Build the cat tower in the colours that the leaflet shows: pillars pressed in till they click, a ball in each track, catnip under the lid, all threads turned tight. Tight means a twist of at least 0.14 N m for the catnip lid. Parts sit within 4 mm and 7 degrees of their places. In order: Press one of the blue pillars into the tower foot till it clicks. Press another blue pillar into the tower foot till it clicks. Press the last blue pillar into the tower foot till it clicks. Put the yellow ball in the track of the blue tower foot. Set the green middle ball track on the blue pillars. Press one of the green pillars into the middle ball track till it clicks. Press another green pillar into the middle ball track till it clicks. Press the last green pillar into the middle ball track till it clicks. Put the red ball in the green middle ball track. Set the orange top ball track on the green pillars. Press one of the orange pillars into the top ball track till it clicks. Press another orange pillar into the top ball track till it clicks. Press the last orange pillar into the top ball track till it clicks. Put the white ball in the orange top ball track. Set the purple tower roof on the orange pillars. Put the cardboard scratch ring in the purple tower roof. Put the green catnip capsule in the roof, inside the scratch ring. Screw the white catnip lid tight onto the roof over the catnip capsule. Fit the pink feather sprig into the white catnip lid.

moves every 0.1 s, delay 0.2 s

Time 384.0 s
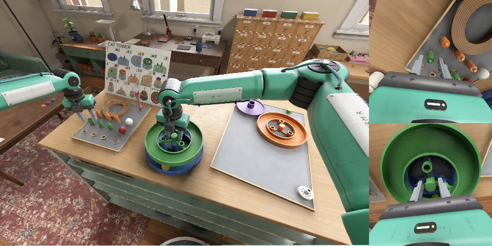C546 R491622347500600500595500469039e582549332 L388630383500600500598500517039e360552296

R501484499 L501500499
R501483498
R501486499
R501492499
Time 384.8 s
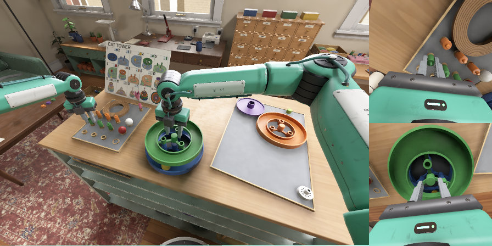C546 R491615347500600500595500469039e582546332 L388632383501600500598499517018e360553296

R540488507 L508473497e501488500
R551492509500501500500 L516467495500501501500
R557495510 L529465493500502501500
R557497511500502500500 L541469490500502500500
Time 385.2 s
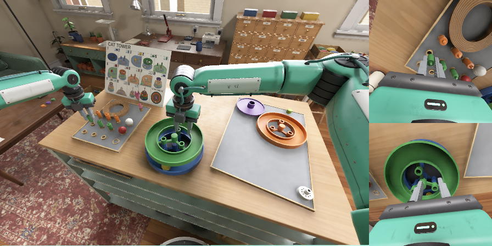C546 R503612350499600500595501468039e591545329 L390625382500600500599500517018e360551295

R557497511500502500500e543500479 L548474488500502500500e508488508
R557497511500502500503e541499478 L551478487500502500500e511487510
R557498510500502500500e539501476 L553481487500502499500e513490514
R557499510500502499500 L554484487500502499500e515490515
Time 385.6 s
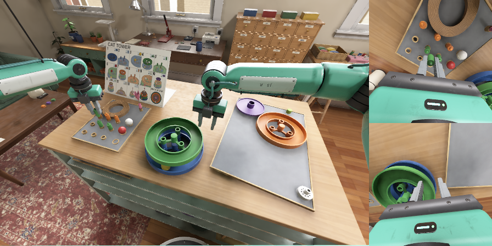C546 R526611355499600500594501466039e611544322 L406612379499600500599500514018e361545296

R557499511500502499500 L554487487500503500500
R557499511500502500500 L554488487500503500500
R557500511500502500500 L554489487500503499500
R557501511501502500500 L554490487500503499500e525491521
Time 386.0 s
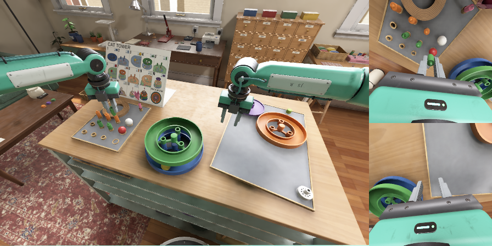C546 R550610359500600500593500463042e626545311 L428606373499600500599501510018e366540302

R556502511501503500500e523503476 L554492487500503500500
R556502510e520501477 L554493487500503500500
R556502510500502499500 L555494486
R555503511500502499500 L554495486500502499500
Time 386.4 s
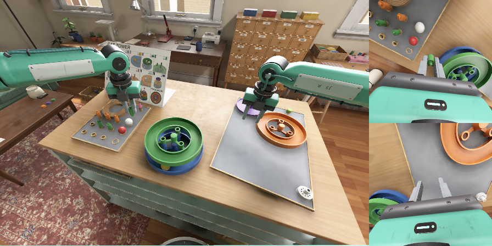C546 R573611364499600500592501460042e638547299 L450603368499600500600501506018e375537310

R555505511500502500500 L554497486500503499500e536496522
R555507511500502500500 L554499487500503500500e538495521
R553510510 L552501487500502500500e540497520
R549513509500501499500 L549504488500502499500e538501518
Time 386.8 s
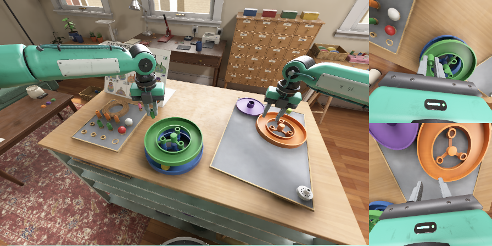C546 R596613369499600500591501458042e645549290 L473601362500600500600500503018e389534318

R538517507500501499500 L539508490
R525520505 L528512492500501499500
R511519502 L515513495
R503514500 L506512497
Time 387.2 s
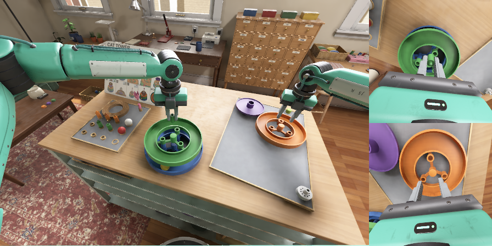C546 R615620373499600499590501456042e648552286 L491604358500600500600500500018e403534325

R499507499 L500507498
hold
R498498499501501500500
hold
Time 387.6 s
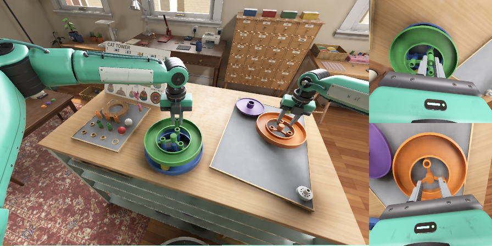C546 R617626373500600499590500456042e648554286 L495609357500600499600500500018e407537327

hold
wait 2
L498499499
R497498499 L497499499
hold
